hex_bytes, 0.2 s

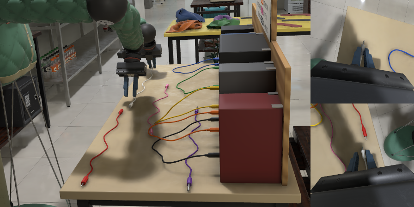R -131 515 1650, -10 87 -49, -98 0 21, 23. L -50 536 2155, 7 87 49, 99 0 -14, 11. Base. Camera 567, -2 32 95, 100 7 0

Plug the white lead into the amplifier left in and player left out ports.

76A8078FB800800800CAD800800800800800800FFF800800800
